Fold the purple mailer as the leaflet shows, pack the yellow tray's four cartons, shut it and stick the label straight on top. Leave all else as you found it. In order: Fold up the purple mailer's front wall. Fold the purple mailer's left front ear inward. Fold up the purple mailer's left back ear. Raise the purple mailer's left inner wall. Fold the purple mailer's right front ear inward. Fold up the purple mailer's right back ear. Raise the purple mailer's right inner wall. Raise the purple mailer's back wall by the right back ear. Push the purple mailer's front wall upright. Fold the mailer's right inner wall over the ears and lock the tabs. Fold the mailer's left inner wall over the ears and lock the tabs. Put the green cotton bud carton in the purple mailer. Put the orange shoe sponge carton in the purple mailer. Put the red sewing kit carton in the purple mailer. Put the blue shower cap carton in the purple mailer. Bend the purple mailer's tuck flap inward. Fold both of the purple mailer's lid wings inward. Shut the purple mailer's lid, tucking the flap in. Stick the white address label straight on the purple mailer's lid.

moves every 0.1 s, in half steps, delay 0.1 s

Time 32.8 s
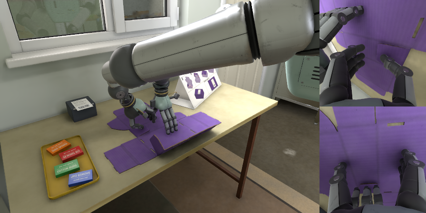C528 R501640460500600499562499421126t500424645i523574647m500574647r477574647e565527463 L483634453537585538430553452038t500528644i523473647m500472647r477473647e487542365

Ri500494502 L475468480505500491500t500506501i500498500m500498500r500497500
L462460469506500489500r500498500
L450462461509502488500t500506501i500497500m500497500r500497500
L441468451509502486500t500501500r500498500
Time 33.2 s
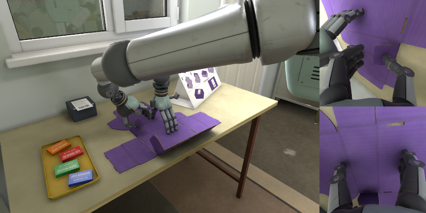C528 R501640460500600500562499421126t500424645i523574646m500574647r477574647e565527463 L477627448543580542433559455045t500534645i523471647m500471647r477470647e484540360

L442482436509502488500i500498500m500498500r500498500
Rr500495502 L451496425508502490500t500499499i500498500m500498500
L460506411505500493500r500499500
L471512404502500494500r500499500
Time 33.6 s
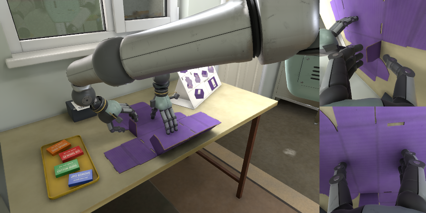C528 R501640460500600499561499421126t500424645i523574646m500574647r477574647e565527463 L465624433549574546437567460048t500534645i523468647m500468647r477468647e481537355

L477516400501500496500i500499500
Rm500495502 L477516400501500496500
L477514404
L478514409501500498500
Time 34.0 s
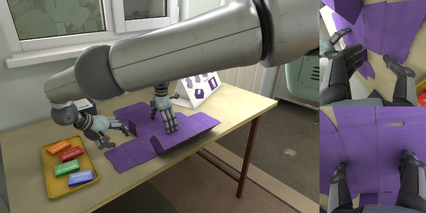C528 R501640460500600500562499421126t500424645i523574646m500574647r477574647e565527463 L459627411551572547439569461049t500534645i523468647m500468647r477468647e478538340

L483510430503502499500
L490506452501502498500
L497502480
hold
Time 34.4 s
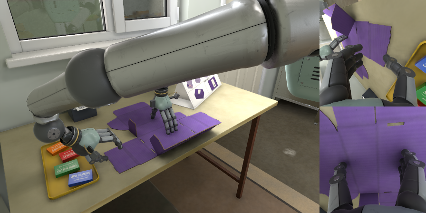C528 R501640460500600499562499421126t500424645i523574646m500574647r477574647e565527463 L455629397552571548440570462049t500534645i523468647m500468647r477468647e477538333

Ri500495502 L504500501500500500500
hold
hold
L501506503
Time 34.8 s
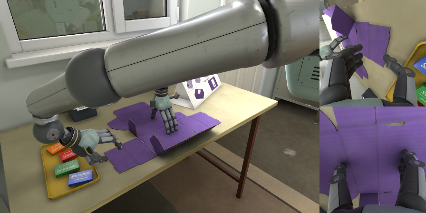C528 R501640460500600499562499421126t500424645i523574646m500574647r477574647e565527463 L455630397552571548440570462049t500534645i523467647m500468647r477468647e477538333

Rt500505501 L504516506
L507524509
L510526512
L514520514
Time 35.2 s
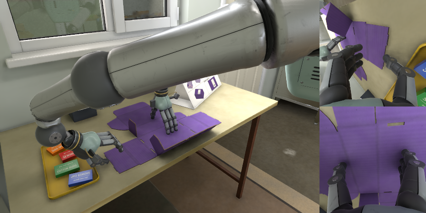C528 R501640460500600499562499421126t500424644i523574646m500574647r477574647e565527463 L456634398552571548440570462049t500534645i523467647m500468647r477468647e478539335

L517510512
Rt500506503 L519504511
L519500511t500503501
L519496511
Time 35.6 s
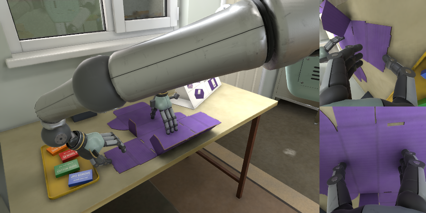C528 R501640460501600499562499421126t500424644i523574646m500574647r477574647e565527463 L458635400551571548439569462048t500534644i523467647m500468647r477468647e478541335

Rt500507503 L519488511
L519480511
Rt500507503 L519470511501500498500
Rr500494501 L524464515497500503500t500492500
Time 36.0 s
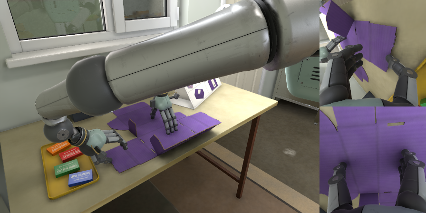C528 R501640460500600499562499421126t500424645i523574646m500574647r477574647e565527463 L459632401551572547439569461057t500542645i523467647m500468647r477468647e478540331

L529462519493500508500t500489500
Rt500507503 L538464524488500515500t500486500
L542470530486500520500t500485499
Rr500495502 L547476534486500520500t500483499
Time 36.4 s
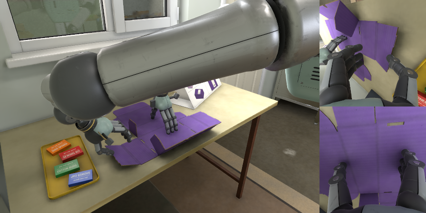C528 R501640460501600500562499422126t500424645i523574647m500574647r477573646e565527463 L463624403542581541432558454058t500543646i523467647m500468647r477468647e477536322

L550482537486498520500t500482498
L551492540488498517500t500481498
Rt500507503r500495502 L550500537488500515500t500482498
Rr500496503 L540508530492500510500
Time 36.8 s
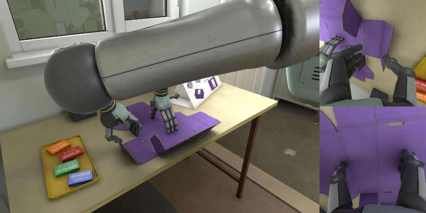C528 R501640460500600500562499422126t500424645i523574647m500574647r477573646e565527463 L471619410526592531425539447045t500531644i523467647m500468647r477468647e476533321

L524510517496500505500
L511506506499500502500t500501501
Lt500505502
Lt500509502
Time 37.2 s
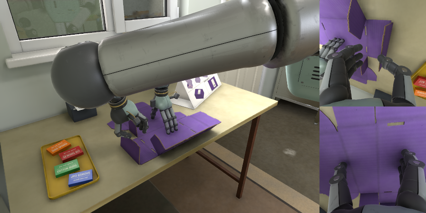C528 R501639460500600499562499422126t500425645i523574647m500574647r477574647e565527463 L475620413521594527423533445035t500521643i523467647m500468647r477468647e476534325

Lt500511503
Lt500513503
Lt500514503
Rr500496501 Lt500515502
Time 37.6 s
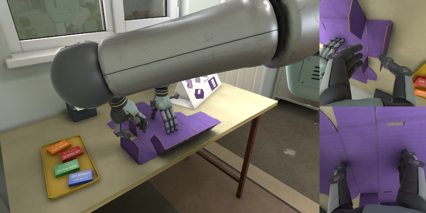C528 R501639460500600499562499422126t500425645i523574647m500574647r477574647e565527463 L475619413521594528423534445040t500525644i523467647m500468647r477468647e476533325

Rm500495502 Lt500515502
Lt500515502
Rt500506503 Lt500514502
Lt500513502
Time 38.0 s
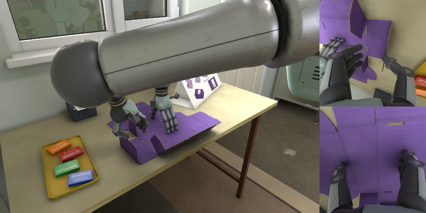C528 R501639460500600499562500422126t500425645i523574647m500574647r477574647e565527463 L475619413521594527423533445047t500532644i523467647m500468647r477468647e476533325

Ri500495502 L503506499t500512502
Rt500506502 L499500496502500494500
L491492490506500489500
Rt500506502 L482484480510500484500t500502501
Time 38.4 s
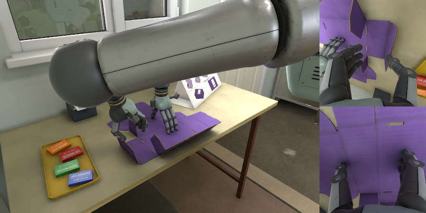C528 R501639460500600500562500422126t500425645i523574647m500574647r477574647e565527463 L474618412522593528424534445058t500543646i523467647m500468647r477468647e476533324

Rr500496501 L465486468516502480500t500495500
Rt500506502 L450498461520502475500t500491499
L445518459521502471500t500491499
L445536459521504471500
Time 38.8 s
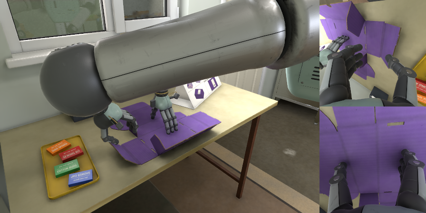C528 R501639460500600500562500422126t500425645i523574647m500574647r477574646e565527463 L466617405537585538430553452054t500539646i523467647m500468647r477468647e476533318

L453554466518502475500
Ri500495502 L468562478516502478500e503522580
L492554497511500487500e505522563
Rm500495501 L512540513507500494500t500498500i500501500m500501500r500501500e508524537
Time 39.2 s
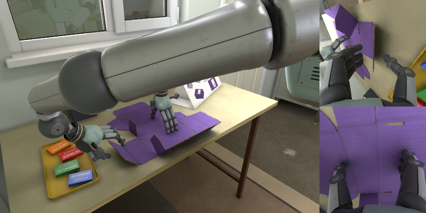C528 R501640460501600500562499422126t500424645i523574647m500574647r477574646e565527463 L458628398552571548440570462050t500535645i523467647m500468647r477468647e477537328

Rr500497502 L534524523504500495500t500496499i500502499m500502499r500502499
L542504530503500497500t500498500i500502500m500502500r500502500
Rm500495502 L540486530501500498500i500501500m500501500r500501500
Rr500496502 L533472527t500492499i500504500m500504500r500504500
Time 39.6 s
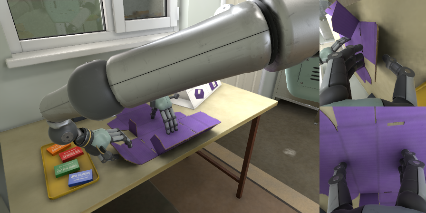C528 R501640460500600500562499422126t500425645i523574647m500574646r477574647e565527463 L465632404555567550443573464046t500533645i523469646m500469647r477469646e478542330

L530462524t500499500i500501500m500501500r500501500
Rt500505502 L530456522t500497500i500501500m500501500r500501500
L530454522499500504500t500489497i500505499m500505499r500505499
L533458525496500505500t500491498i500504499m500504499r500504499
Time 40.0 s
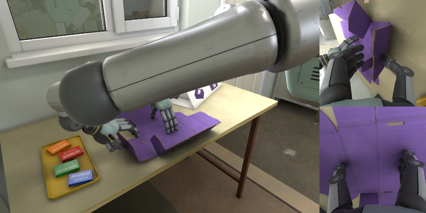C528 R501640460500600499562499422126t500425645i523574647m500574646r477574647e565527463 L471624409554568550442573463042t500531645i523471646m500471647r477471647e478540324

Rm500496502 L537462528496500505500t500495499i500503500
L538466529495500507500t500497500i500502500m500502500r500502500
L540470530495500509500t500497500i500502500m500502500r500502500
L541476532493498508500t500496499i500502500m500503500r500503500
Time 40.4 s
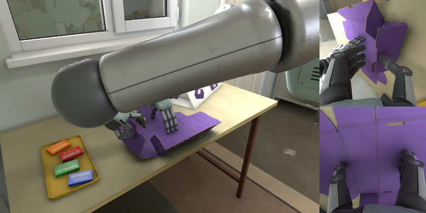C528 R501640460500600499562499422126t500425645i523574647m500574647r477574647e565527464 L478616415550572547439568461032t500525644i523475646m500475646r477475646e478538320

Rr500496501 L543482533493498508500t500495499i500503500m500503500r500503500
L545488534495500507500t500494499i500503500m500503500r500503500
Rt500505503 L545494534496500505500t500494499i500504500m500504500r500504500
L543500533497500503500t500504502i500499501m500498501r500498501
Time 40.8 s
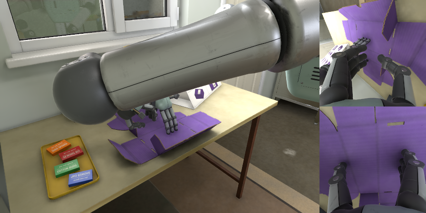C528 R501640460500600499562499422126t500424645i523574647m500574647r477574647e565527463 L488612422546577544435563457024t500520643i523478646m500479646r477479646e477538321

L533500527499500504500t500506502
L521500518
L510500508m500499500r500499500
Rt500505502
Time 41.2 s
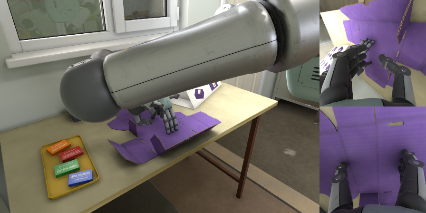C528 R501639460500600500562500422126t500425646i523574647m500573647r477574647e565527463 L494612427544578544434561456029t500524645i523477647m500477647r477477647e478540325

hold
Rt500505501m500497501
hold
hold
Rr500497502
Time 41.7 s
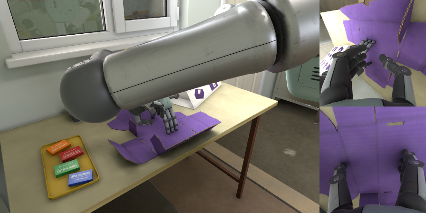C528 R501640460500600500562499422126t500424645i523574647m500574647r477574646e565527463 L494612427544578544434561456030t500525645i523477647m500477646r477477646e478540325

L499500502
hold
Ri500496501
hold
Rm500497502
Rr500496501 L495500496t500504500i500497500m500497500r500496500
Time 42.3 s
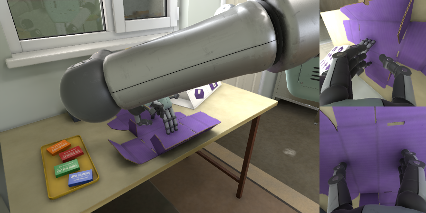C528 R501640460500600499562499422126t500424645i523574646m500574647r477574647e565527463 L494612427544578544434561456030t500525645i523477647m500477646r477477646e478540325

L481498487
L463494472i500497500m500497500r500497500
Ri500496502 L447492459t500505500i500495500m500495500r500496500
L435492451t500503500i500497500m500497500r500498500
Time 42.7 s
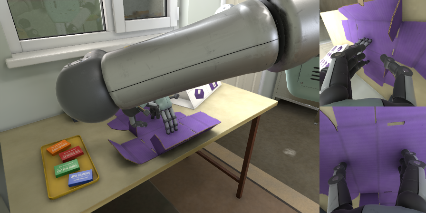C528 R501640460500600499562499422126t500425645i523574646m500574647r477574647e565527463 L488611423544578544434561456037t500528645i523474647m500474647r477473647e477539323

Rm500496501 L432492447498500499500t500505500i500495500m500494500r500495500e494470481
L430496447t500505500i500496500r500495500e493472489
L430504447501500498500t500504500r500496500
L432522447504500495500
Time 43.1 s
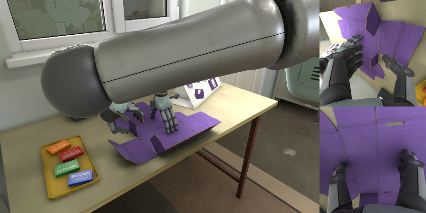C528 R501640460500600499562499422126t500424645i523574647m500574647r477574647e565527463 L472610411544578543434561456047t500533645i523469647m500468647r477468647e476533318

Rt500505503 L431540449505500491500
L441558457506502489500
L454572468508502490500
Rm500497501 L476570485507500494500
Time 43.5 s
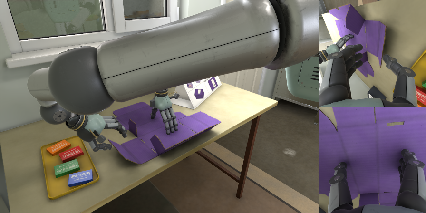C528 R501639460500600500562499422126t500424645i523574647m500574647r477574647e565527463 L459621400550573547439568460049t500534645i523468647m500467647r477467647e476534322

L497560501504500495500
Rt500505502 L520544516504500495500t500499500m500501500r500501500
L537524528504500495500
L544502531501500496500t500497500i500503500m500503500r500503500
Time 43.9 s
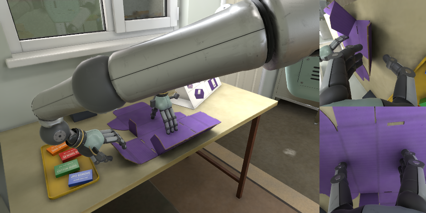C528 R501639460500600500562500422126t500425646i523574647m500574646r477574646e565527463 L460632401554568550442573463049t500534645i523468647m500468647r477467647e478541334

L540484530501500498500t500496500m500502500r500502500
Rt500504501 L535470526t500488498i500507499m500506499r500506499
L530458524t500498500i500503500m500502500r500502500
L530454522499500502500t500494499i500503500m500503500r500503500
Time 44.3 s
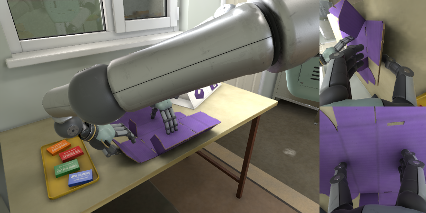C528 R501639460500600500562500422126t500425645i523574647m500574646r477574646e565527463 L468628407555567550443573464039t500528644i523472646m500471646r477471646e479543329

L533454525497500503500t500502500i500499500m500500501r500500501
L535458526496500505500t500500501i500501500
L537462528495500507500m500501500r500501500
L540466530495498507500t500499500
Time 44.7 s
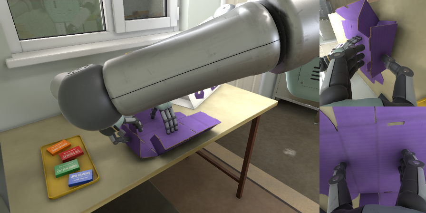C528 R501640460500600500562499422126t500424645i523574647m500574646r477574646e565527463 L474619412552570548440571462040t500530645i523473647m500472647r477472647e478541322

L543470533495498509500t500493498i500503499m500504499r500504499
L543478533493500508500t500492498i500503499m500504499r500504499
Rt500505502 L546484536493500506500t500492498i500504499m500504499r500504499
L546490536495500507500t500493499i500504500m500504500r500504500
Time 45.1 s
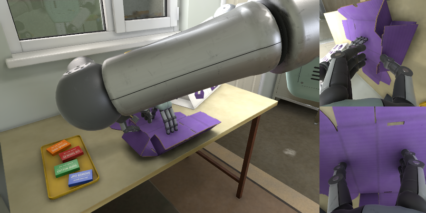C528 R501640460500600500562499422126t500424645i523574647m500574646r477574646e565527463 L483613419547576545437565458033t500526644i523476646m500475646r477475646e478540321

Ri500496501 L545496534496500505500t500494499i500504500m500504500r500504500
L538500529497500503500t500493499i500504500m500504500r500504500
L529502521t500504502i500498501m500498501r500498501
L519500513499500502500r500497501
